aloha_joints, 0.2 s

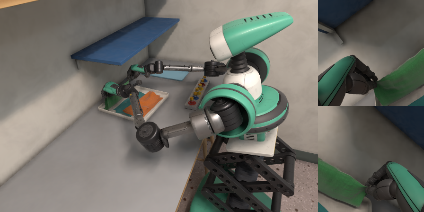R joints 72 36 -56 85 13 -42 55, 767 -143 106, 58 11 -81, 81 6 59, 0, tips 14 40 125, 21 52 126, 4 50 126, -12 48 122, -28 49 109. L joints 78 28 -65 83 6 -46 65, 765 67 107, 59 -11 -80, -80 7 -60, 0, tips 15 -39 125, 23 -51 126, 4 -51 126, -13 -47 121, -28 -49 109. Torso joints 151. Base. Camera -33 888 760, 41 -72 -56, -88 -47 -5
[1.362, 0.492, -1.141, 1.440, 0.113, -0.797, 1.133, 0.00, 0.015, -0.039, 0.125, 0.023, -0.051, 0.126, 0.004, -0.051, 0.126, -0.013, -0.047, 0.121, -0.028, -0.049, 0.109, 1.261, 0.621, -0.981, 1.487, 0.231, -0.727, 0.957, 0.00, 0.014, 0.040, 0.125, 0.021, 0.052, 0.126, 0.004, 0.050, 0.126, -0.012, 0.048, 0.122, -0.028, 0.049, 0.109, 0.151, 0.000, 0.000, 0.000]

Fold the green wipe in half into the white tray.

[1.352, 0.504, -1.142, 1.468, 0.131, -0.818, 1.128, 0.00, 0.017, -0.061, 0.117, 0.020, -0.039, 0.121, 0.004, -0.045, 0.123, -0.013, -0.048, 0.121, -0.027, -0.049, 0.109, 1.246, 0.636, -0.981, 1.516, 0.239, -0.745, 0.960, 0.00, 0.017, 0.061, 0.117, 0.020, 0.040, 0.121, 0.005, 0.043, 0.123, -0.012, 0.047, 0.122, -0.028, 0.049, 0.109, 0.151, 0.000, 0.000, 0.000]
